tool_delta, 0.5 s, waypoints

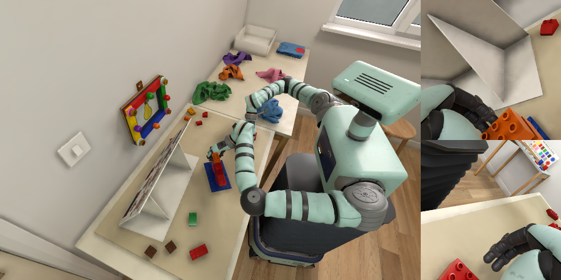R 256 809 700, 0 100 0, -8 0 -100, 41, tips 12 12 104, 18 66 105, 3 67 105. L 73 772 554, -2 100 2, 97 1 26, 26, tips 13 -20 104, 18 -59 105, 3 -59 105. Base. Camera 868, 5 76 65, 100 -6 0

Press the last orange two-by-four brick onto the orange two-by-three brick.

R500500500500500500499t500500500i500500500m500500500 L500500514500500500486t502480494i499514496m500507498 B500500500
